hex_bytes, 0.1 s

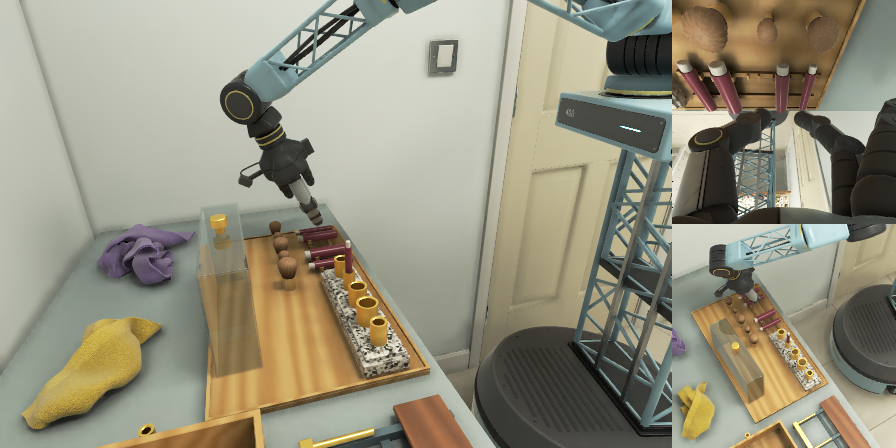R -67 324 826, 37 91 17, -27 -7 96, 29, tips 0 -29 176, 30 121 160, 0 23 178, -30 123 159. Base. Camera 417, -2 40 92, 100 4 0

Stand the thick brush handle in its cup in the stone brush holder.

81D7FB8508107F181CD318007D280C80080080080085B81A80080E7F5800800800
